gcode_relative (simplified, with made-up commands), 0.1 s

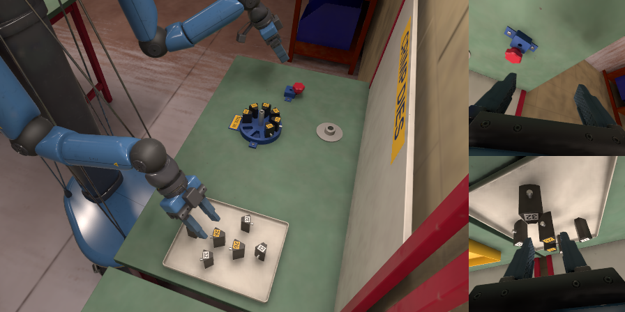R 556 -164 79, 61 -4 -79, 7 100 0, 43. L 457 500 145, 42 32 -85, -60 80 0, 94. Camera 788 -462 800, -30 56 -78, 88 47 0

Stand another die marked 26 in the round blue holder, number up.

T1 G91 G1 X3.1 Y-0.2 Z-7.5 A0.0 B0.0 C0.5 S42.9
